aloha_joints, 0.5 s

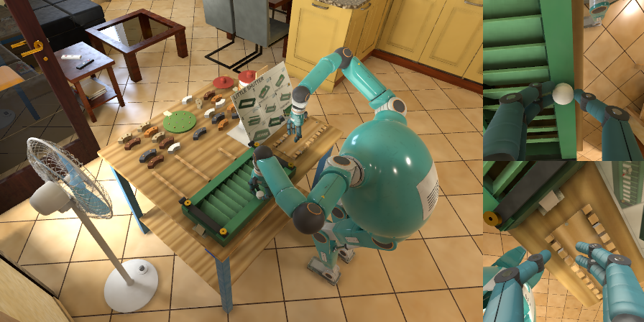R joints 149 36 -91 101 119 -78 126, 395 68 125, 0 0 -100, 82 -57 0, 37, tips 0 -28 146, 12 26 147, -12 26 147. L joints 114 130 -79 134 -71 85 -157, 320 414 84, 0 0 -100, -99 13 0, 26, tips 0 23 145, 12 -21 146, -12 -20 146. Torso joints 338. Base. Camera -121 1034 1122, 44 -51 -74, -75 -66 0
[1.981, 2.261, -1.376, 2.339, -1.247, 1.488, -2.742, 0.21, 0.000, 0.023, 0.145, 0.012, -0.021, 0.146, -0.012, -0.020, 0.146, 2.595, 0.634, -1.587, 1.771, 2.071, -1.362, 2.205, 0.29, 0.000, -0.028, 0.146, 0.012, 0.026, 0.147, -0.012, 0.026, 0.147, 0.338, 0.000, 0.000, 0.000]

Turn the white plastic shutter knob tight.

[1.939, 2.257, -1.340, 2.341, -1.241, 1.480, -1.652, 0.28, 0.000, 0.027, 0.145, 0.012, -0.026, 0.147, -0.012, -0.026, 0.146, 2.593, 0.634, -1.588, 1.772, 2.070, -1.360, 2.205, 0.30, 0.000, -0.028, 0.146, 0.012, 0.026, 0.147, -0.012, 0.026, 0.146, 0.340, 0.000, 0.000, 0.000]
